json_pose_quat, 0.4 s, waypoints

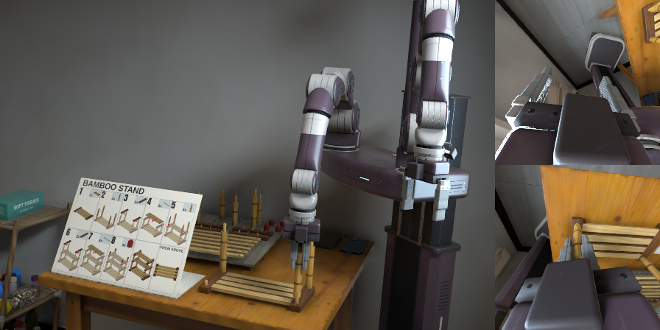R 372 108 131, 0 -1 -100, 84 -54 0, 19. L 194 354 332, 1 1 -100, 1 -100 -1, 94. Base. Camera 1201 1410 695, -44 -87 -19, -89 44 5
{"right": {"position": [0.372, 0.108, 0.131], "rotation": [0.003, 0.877, 0.480, -0.002], "gripper": 0.019}, "left": {"position": [0.194, 0.354, 0.332], "rotation": [0.003, -1.000, -0.004, -0.003], "gripper": 0.094}, "base": [0.000, 0.000, 0.000]}

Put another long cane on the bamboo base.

{"right": {"position": [0.373, 0.108, 0.114], "rotation": [0.003, 0.877, 0.480, -0.001], "gripper": 0.000}}
